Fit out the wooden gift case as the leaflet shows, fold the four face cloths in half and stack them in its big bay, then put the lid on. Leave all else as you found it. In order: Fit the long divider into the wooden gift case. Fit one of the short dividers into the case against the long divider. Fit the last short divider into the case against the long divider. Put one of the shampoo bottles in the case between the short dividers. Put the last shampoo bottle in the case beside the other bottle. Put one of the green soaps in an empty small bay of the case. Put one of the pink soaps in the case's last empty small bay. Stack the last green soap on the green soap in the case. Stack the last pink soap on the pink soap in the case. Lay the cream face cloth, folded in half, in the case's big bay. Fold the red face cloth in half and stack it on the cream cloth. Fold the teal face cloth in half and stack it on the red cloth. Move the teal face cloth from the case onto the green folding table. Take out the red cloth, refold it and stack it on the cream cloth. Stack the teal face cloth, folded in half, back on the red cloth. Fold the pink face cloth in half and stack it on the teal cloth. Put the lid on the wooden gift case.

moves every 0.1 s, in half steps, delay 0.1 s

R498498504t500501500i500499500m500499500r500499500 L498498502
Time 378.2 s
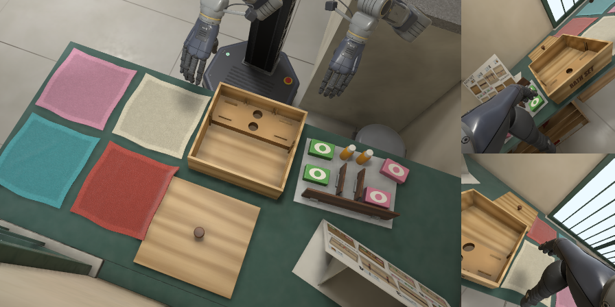C568 R494723403500600500457500410096t515488623i521606624m504606625r487607622l472604602e539725468 L588731403500600500543500590096t515512623i521394624m504394625r487393622l472396602e657725453

R490498510
R476498520i500498501
R460498532t500501500m500498500r500499500l500499501 L500498504
R448498540t500503501i500498501m500496500r500497500l500497502
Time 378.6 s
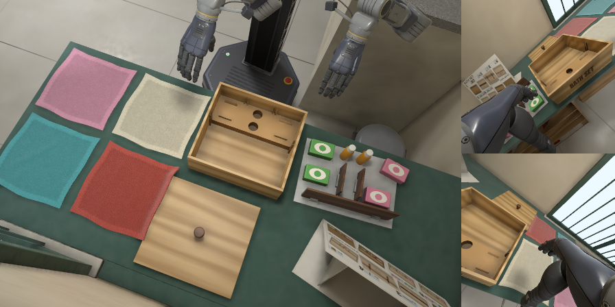C568 R489723406500600500457500410096t515489623i521604625m504605625r487605622l472604602e537726467 L588731403500600500543500590096t515512623i521394624m504394625r487393622l472396602e657725453

R438496549i500498501
R431496557t500503501m500499500r500499500l500501500e478490482
R425496559t500504501r500497500l500498501e494466482
R425496559t500509502i500497501m500499500r500495500l500497502e494452480
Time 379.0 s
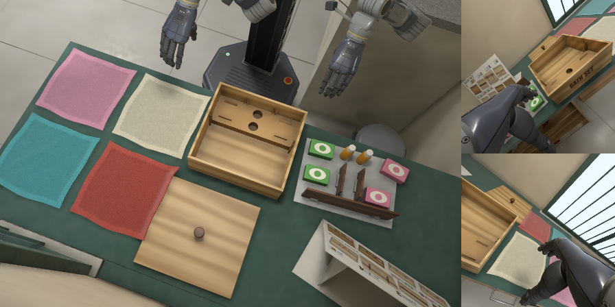C568 R474722417500600500458500409094t515493624i521602626m504602625r488603622l472601604e534723464 L588731403500600500543500590096t515512623i521394624m504394625r487393622l472396602e657725453

R425496561t500502500i500498500m500499500r500496500e488452478
R423496563t500510501i500495501m500497500r500497500l500498501e478448474
R423496561t500500499i500500499m500496500r500498500e476434474
R423496561t500500499i500502498m500495500r500497500l500498501e462442472
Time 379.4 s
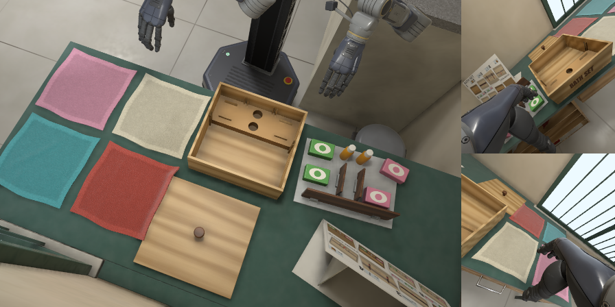C568 R458722430500600500457500409081t515501625i521594627m504600625r488598622l472598606e530710458 L588731403500600500543500590096t515512623i521394624m504394625r487393622l472396602e657725453

R425496561t500499499i500500498m500495500r500497500l500497501e454438474
R425496561t500502500i500505499m500499500r500499500l500499501e444440475
R425496561t500514501i500499500m500496500r500499500l500499500e432446479
R423496561t500503500i500500499m500495500r500496500l500499501e430444483
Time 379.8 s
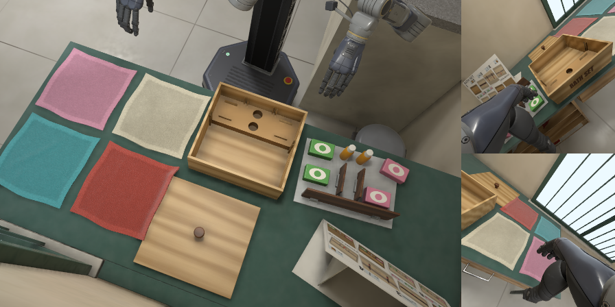C568 R441721443500600500457500409079t515503625i521598627m504596625r488595622l472595607e517698453 L588731403500600500543500590096t515512623i521394624m504394625r487393622l472396602e657725453

R423496559t500501500i500492499r500495500l500496501e422452487
R425496561t500499499i500499499m500499500r500497500l500499500e418448495
R427496561t500513500i500499501m500497500r500498500e422448501
R429496557t500501499i500499499m500496500r500496500l500498501e416458507
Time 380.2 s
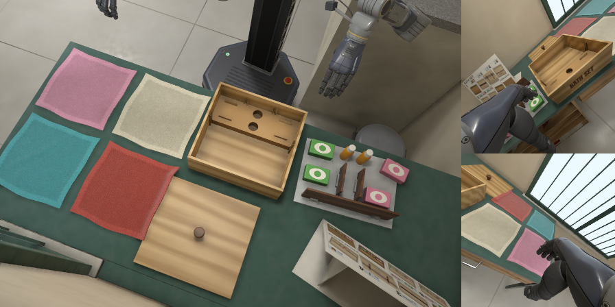C568 R425720455500600500458500409069t515508625i521593626m504591625r488591622l472592608e500686452 L588731403500600500543500590096t515512623i521394624m504394625r487393622l472396602e657725453

R432496553t500499500i500495499m500495500l500497501
R440496547t500501500i500503499m500499500r500498500l500498501
R452498538t500510500i500501501m500497500r500498500l500498501
R462498530t500501500i500499500m500499500
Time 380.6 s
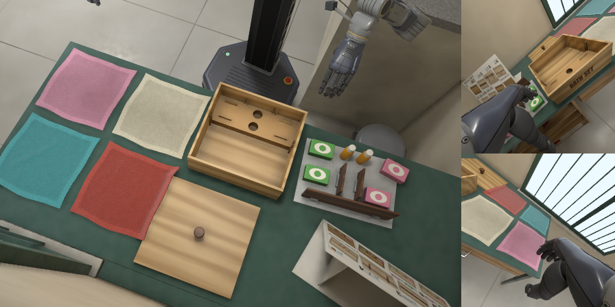C568 R412720465500600500458500409063t515512625i521593626m504587625r488588622l472590609e483682454 L588731403500600500543500590096t515512623i521394624m504394625r487393622l472396602e657725453

R476498520t500504500i500492500m500497500
Rt500493500i500494499m500499500l500501500
R500500504
Rm500501500
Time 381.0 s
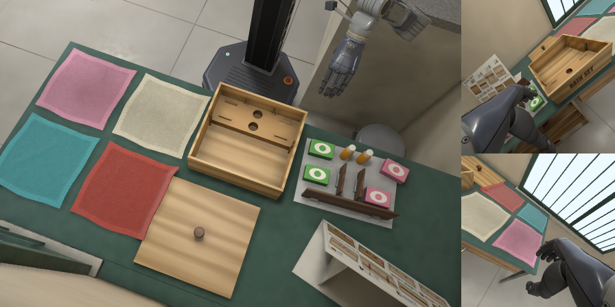C568 R409720467500600500457500409060t515510625i521585625m504585625r488586622l472589609e479682454 L588731403500600500543500590096t515512623i521394624m504394625r487393622l472396602e657725453

hold
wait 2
R498498504
hold
hold
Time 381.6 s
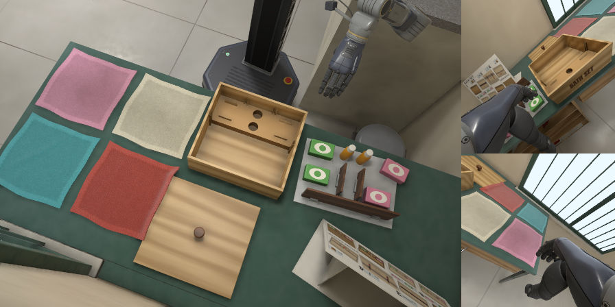C568 R409720468500600500457500410062t515508625i521585625m504586625r488586622l472589609e479682455 L588731403500600500543500590096t515512623i521394624m504394625r487393622l472396602e657725453

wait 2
B501501500
B501503501
B502504501
B503505502
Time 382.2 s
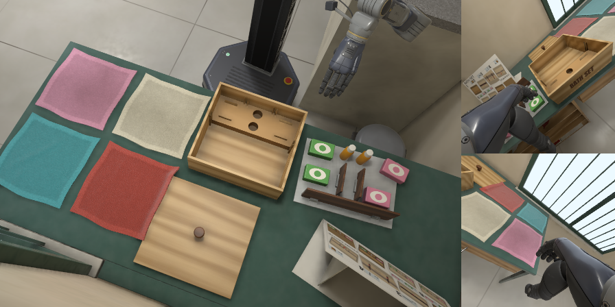C568 R409720467500600500458500409062t515508625i521585625m504586625r488586622l472589609e480682454 L589731402500600500543500590096t515512623i521394624m504394625r487393622l472396602e658725452

B503506502
R500500502 B503507502
B504508502
B505509503
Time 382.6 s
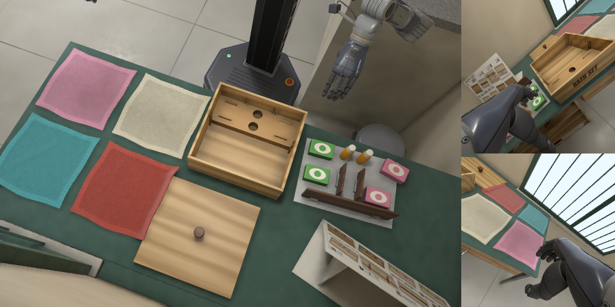C568 R412720464500600500458500409062t515508625i521585625m504586625r488586622l472589609e483682450 L591731400500600500542500591096t515512623i521394624m504394625r487393622l472396602e661725450

B505509503
B504509503
B504509503
B505509503
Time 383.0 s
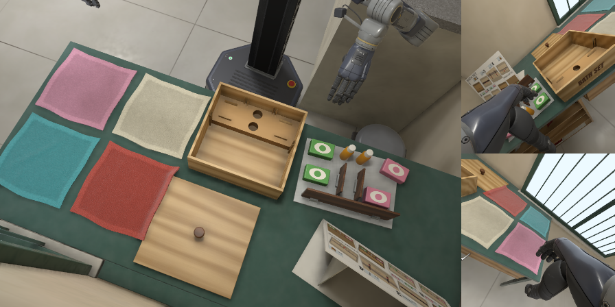C568 R415720459500600500459500409062t515508625i521585625m504586625r488586622l472589609e486682446 L595731397500600500541500591096t515512623i521394624m504394625r487393622l472396602e664725448

B505509503
B504508502
R500500502 B504508502
B504507502
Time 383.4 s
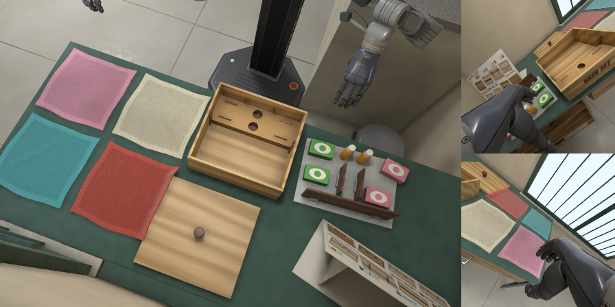C568 R418720454500600500460500409062t515508625i521585625m504586625r488586622l472589609e489682442 L599731394500600500541500591096t515512623i521394624m504394625r487393622l472396602e667725445

B503506502
B502505502
B502504502
B501503501
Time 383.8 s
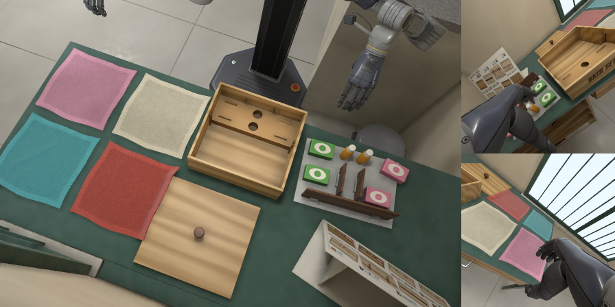C568 R420720451500600500460500408062t515508625i521585625m504586625r488586622l472589609e491682440 L601731392500600500540500592096t515512623i521394624m504394625r487393622l472396602e669725444

hold
hold
hold
hold
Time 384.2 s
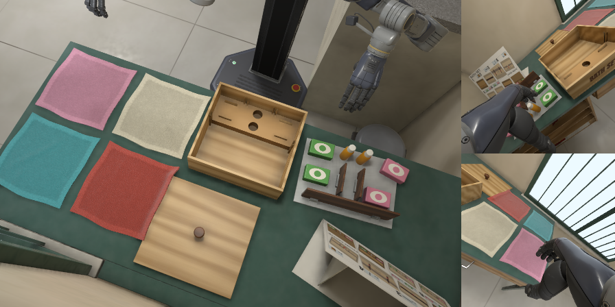C568 R421720451500600500460500408062t515508625i521585625m504586625r488586622l472589609e491682440 L602731392500600500540500592096t515512623i521394624m504394625r487393622l472396602e669725444

hold
hold
hold
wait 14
B504501500
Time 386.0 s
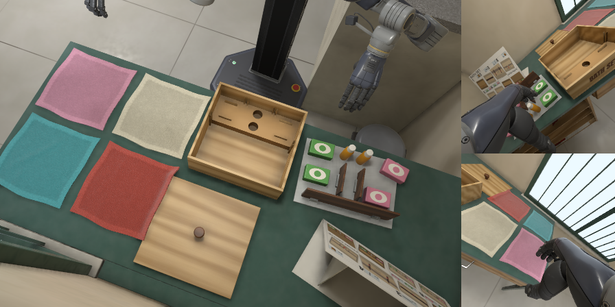C568 R421720451500600500460500408062t515508625i521585625m504586625r488586622l472589609e491682440 L602731392500600500540500592096t515512623i521394624m504394625r487393622l472396602e669725444

B514506500
B527512500
B538516500
B545518499
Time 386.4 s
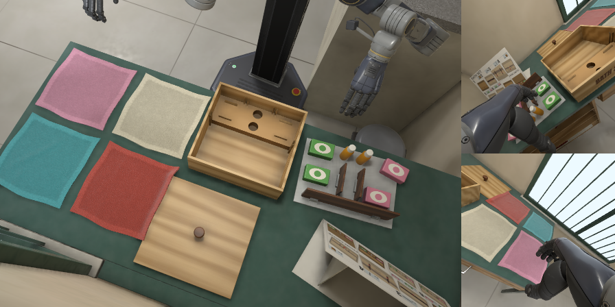C568 R420720441500600500460500408062t515508625i521585625m504586625r488586622l472589609e491682429 L602731381500600499540501592096t515512623i521394624m504394625r487393622l472396602e669725433

B545518499
B538516500
B527511500
B513505500
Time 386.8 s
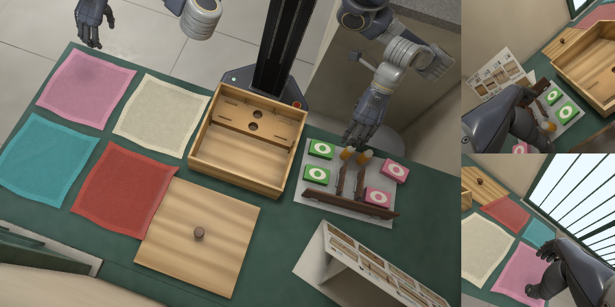C568 R420720421500600501460501408062t515508625i521585625m504586625r488586622l472589609e491682411 L601732361500600501540500592096t515512623i521394624m504394625r487393622l472396602e669725415

hold
hold
hold
hold
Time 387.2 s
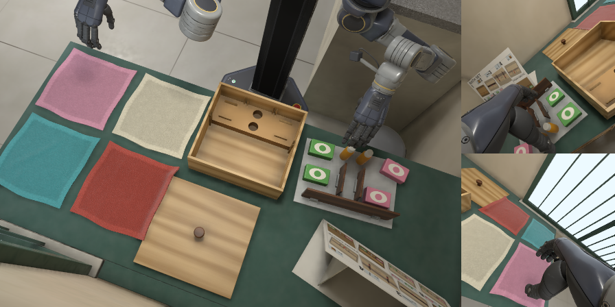C568 R420719422500600500460500408062t515508625i521585625m504586625r488586622l472589609e491682410 L601730363500600500540500592096t515512623i521394624m504394625r487393622l472396602e669725414

hold
hold
hold
hold
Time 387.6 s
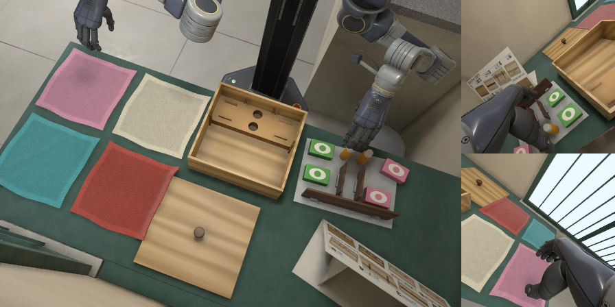C568 R420720421500600500460500408062t515508625i521585625m504586625r488586622l472589609e491682410 L601731362500600500540500592096t515512623i521394624m504394625r487393622l472396602e669725414

hold
L502502488500498500500t500498501i500502501m500502500r500503500l500502501
L503506470t500494502i500503501r500506500l500504502
L505510456500496500500t500497501m500503500r500503500l500502501
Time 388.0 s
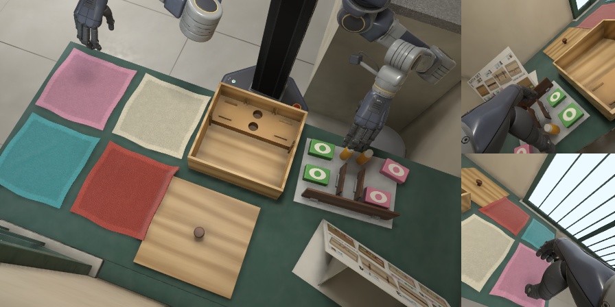C568 R420720421500600500460500408062t515508625i521585625m504586625r488586622l472589609e491682410 L601732359500600500539500592096t515510624i521396625m504395625r488396622l472398603e668725413

L507510446500494500500t500493501i500510501m500509500r500508500l500504502
L507512438498494500500t500496500i500511500m500512500r500505500l500505503
L507514434498494500500t500493500i500507500m500512500r500508500
L507514432498494500500t500490499i500508499m500510500r500510500l500506503e489492474
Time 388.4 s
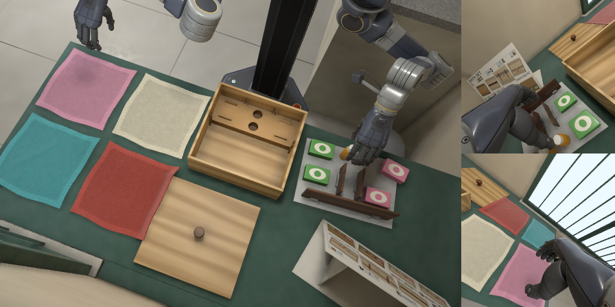C568 R420720421500600500460500408062t515508625i521585625m504586625r488586622l472589609e491682410 L603735345500600500535500594081t515503625i521407626m504407625r488404622l472403606e666726408

L507512432498494500500t500489500i500508500m500508500l501509503
L509512432498492500500t500489500i500511500r500512500l501510502
L507514432498492500500t500488500m500508500r500508500l500511501
L507516434498494500500t500489500i500510500m500511500r500511500l500511500
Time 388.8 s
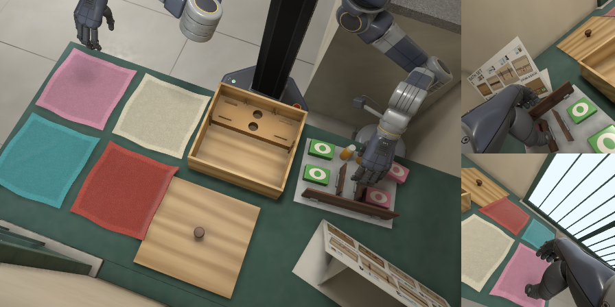C568 R420720421500600500460500408062t515508625i521585625m504586625r488586622l472589609e491682410 L605738330500600500530500595057t515489625i521418626m504416625r488417622l473415609e663725402

L507518438498494500500t500490500i500508500m500512500
L507524446498494500500t500491500i500510500m500510500r500510500l500506500e484498478
L505534456t500493499i500504499m500502499r500506500l500505500e488504486
L503542468498498500500t499500500i500503500m500503500r500503500
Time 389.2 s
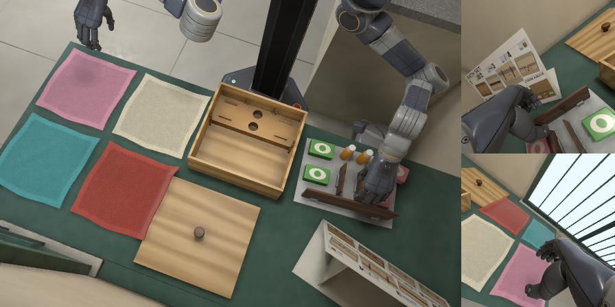C568 R420720421500600500460500408062t515508625i521585625m504586625r488586622l472589609e491682410 L606744317500600500527500596034t515478624i521428625m504428625r488428622l472424609e659725397

L500548478500496500500t500497500i500504500m500504500r500504500l500505500
L500552488l500504500
L498552496t501493499m500501500
L500544500t501483496i500508498m500504499
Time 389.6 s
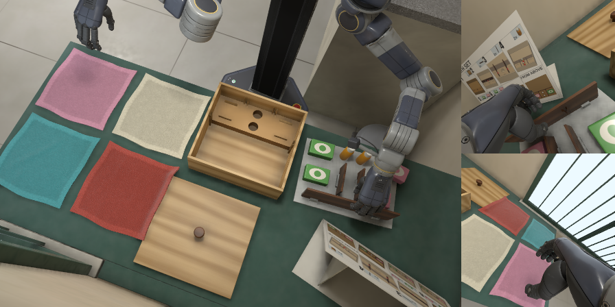C568 R420720421500600500460500408062t515508625i521585625m504586625r488586622l472589609e491682410 L606755313500600501525499597028t515474624i521432625m504432625r488431622l472429609e657731398

L500532500t500497500i500502500m500501500
L500516502t500493498i500505499m500504499
L498504502t499508502i500496501m500499501
hold
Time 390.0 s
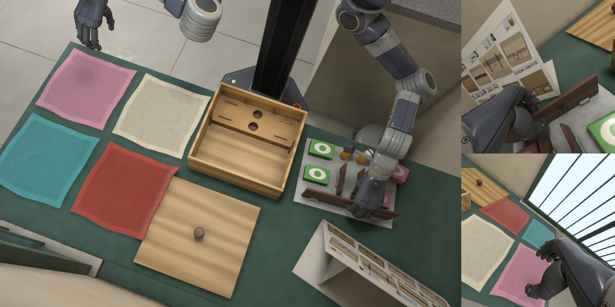C568 R420720421500600500460500408062t515508625i521585625m504586625r488586622l472589609e491682410 L606760313500600500525500597016t516467623i521436625m504434625r488432622l472430609e656733399

hold
hold
hold
L500496504t500501500
hold
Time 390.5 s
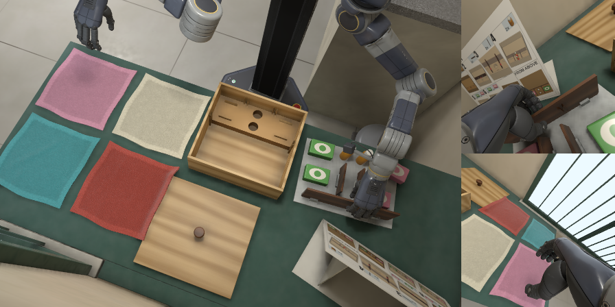C568 R420720421500600500460500408062t515508625i521585625m504586625r488586622l472589609e491682410 L606760313500600500525500597025t515473624i521433625m504433626r488432622l472430609e656733399

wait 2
Lt500495500i500505500m500506500r500505500l500505500
hold
Li500505500m500506499r500505500l500505500
Lt500496500i500505500m500506499r500505500l500505500
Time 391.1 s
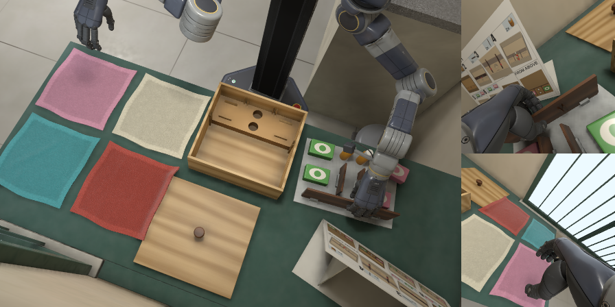C568 R420720421500600500460500408062t515508625i521585625m504586625r488586622l472589609e491682410 L606760313500600500525500597017t515469624i521437625m504438626r488436622l472434609e656733399

Lt500496500i500505500m500505500r500505500l500505500
Lt500496500i500505500m500504500r500505500l500505500
Lt500496500i500505500m500505500r500505500l500505500
Lt500496500i500505500m500505500r500505500l500505500
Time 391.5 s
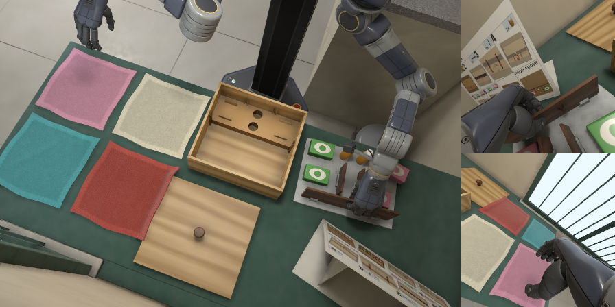C568 R420720421500600500460500408062t515508625i521585625m504586625r488586622l472589609e491682410 L606760313500600500525500597007t515465624i521442626m504443625r488442622l472440609e656733399

Lt500496500i500506500m500505500r500505500l500505500
Lt501494498i500503499m500502499r500506500l500506500
Lt502480492i499509496m500504497
Lt504467483i499515492m500508495r501505498
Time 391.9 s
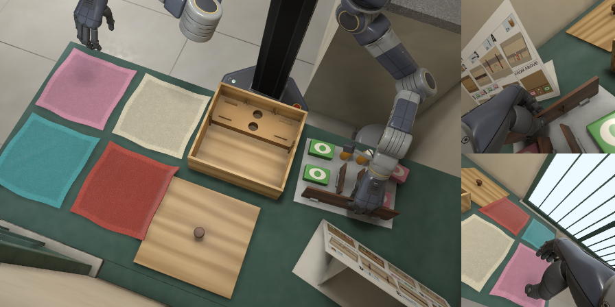C568 R420720421500600500460500408062t515508625i521585625m504586625r488586622l472589609e491682410 L606760313500600500525500597003t515464625i521447626m504446626r487447623l472447609e656733399

Lt505464481i499517491m501509495r501507497
Lt505464481i499518491m501510495l501502499
Ll501503499
hold
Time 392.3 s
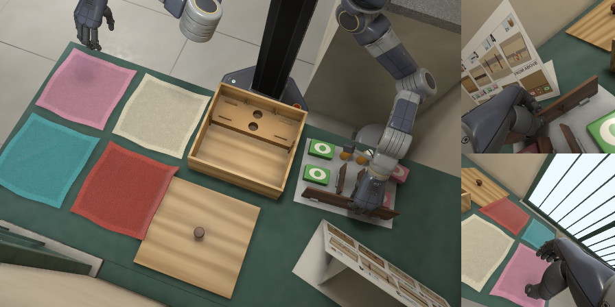C568 R420720421500600500460500408062t515508625i521585625m504586625r488586622l472589609e491682410 L606760313500600500526500597000t515462624i518447624m504447625r487447623l472448609e656733399

Lr501508496
L502492502
L502480502e504484494
L500468504
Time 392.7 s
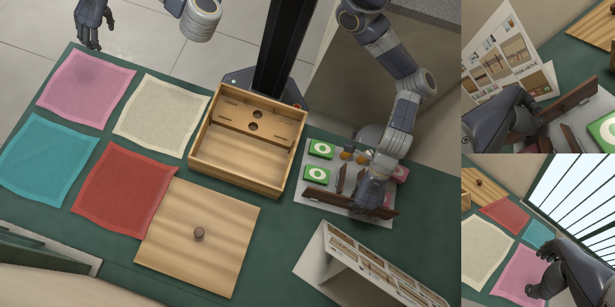C568 R420720421500600500460500408062t515508625i521585625m504586625r488586622l472589609e491682410 L606758313500600500526500597000t514462624i518447624m504447625r486447622l471448609e657732399

L500460504
L498452502
L498446502
L498442504t502468483i502524489r501501500
